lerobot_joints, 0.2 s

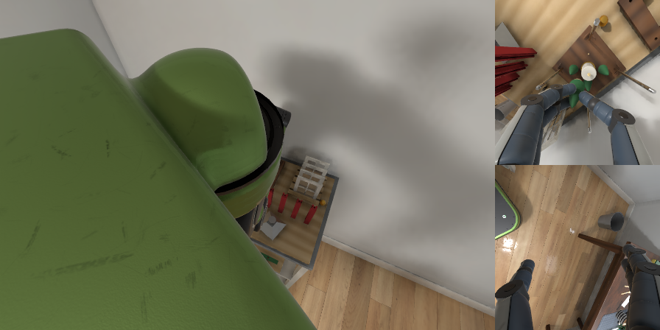R joints 21 -21 111 0 -105 -1, 340 -316 111, 40 -15 -90, 85 -31 43, 126, tips 0 -75 146, 12 74 147, -12 74 147. L joints 50 14 90 -18 -74 -148, 393 634 211, -1 -8 -100, 15 99 -8, 5, tips 0 10 145, 12 -11 146, -12 -14 146. Torso joints 842. Base. Head 68 55. Camera 61 70 998, 22 54 -82, 93 -38 0
{"right_j1.pos": 20.6, "right_j2.pos": -20.9, "right_j3.pos": 110.9, "right_j4.pos": 0.0, "right_j5.pos": -104.7, "right_j6.pos": -0.5, "right_grip.pos": 100, "right_thumb_x.pos": 0.0, "right_thumb_y.pos": -74.9, "right_thumb_z.pos": 145.6, "right_index_x.pos": 11.5, "right_index_y.pos": 73.7, "right_index_z.pos": 146.7, "right_middle_x.pos": -11.5, "right_middle_y.pos": 73.7, "right_middle_z.pos": 146.7, "left_j1.pos": 49.9, "left_j2.pos": 14.3, "left_j3.pos": 90.4, "left_j4.pos": -18.5, "left_j5.pos": -74.0, "left_j6.pos": -148.0, "left_grip.pos": 4, "left_thumb_x.pos": 0.0, "left_thumb_y.pos": 10.3, "left_thumb_z.pos": 144.7, "left_index_x.pos": 11.5, "left_index_y.pos": -10.7, "left_index_z.pos": 145.9, "left_middle_x.pos": -11.5, "left_middle_y.pos": -13.9, "left_middle_z.pos": 146.4, "t1.pos": 842.2, "forward.pos": 0.0, "left.pos": 0.0, "turn_left.pos": 0.0, "pan.pos": 67.7, "tilt.pos": 54.6}

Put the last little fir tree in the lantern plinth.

{"right_j1.pos": 20.6, "right_j2.pos": -20.8, "right_j3.pos": 110.8, "right_j4.pos": 0.0, "right_j5.pos": -104.8, "right_j6.pos": -0.4, "right_grip.pos": 100, "right_thumb_x.pos": 0.0, "right_thumb_y.pos": -74.8, "right_thumb_z.pos": 145.6, "right_index_x.pos": 11.5, "right_index_y.pos": 73.6, "right_index_z.pos": 146.8, "right_middle_x.pos": -11.5, "right_middle_y.pos": 73.6, "right_middle_z.pos": 146.8, "left_j1.pos": 55.9, "left_j2.pos": 12.6, "left_j3.pos": 86.6, "left_j4.pos": -15.0, "left_j5.pos": -66.2, "left_j6.pos": -154.8, "left_grip.pos": 0, "left_thumb_x.pos": 0.0, "left_thumb_y.pos": 2.2, "left_thumb_z.pos": 141.0, "left_index_x.pos": 11.5, "left_index_y.pos": -4.7, "left_index_z.pos": 143.5, "left_middle_x.pos": -11.5, "left_middle_y.pos": -4.8, "left_middle_z.pos": 143.2, "t1.pos": 842.2, "forward.pos": 0.0, "left.pos": 0.0, "turn_left.pos": 0.0, "pan.pos": 67.7, "tilt.pos": 54.6}
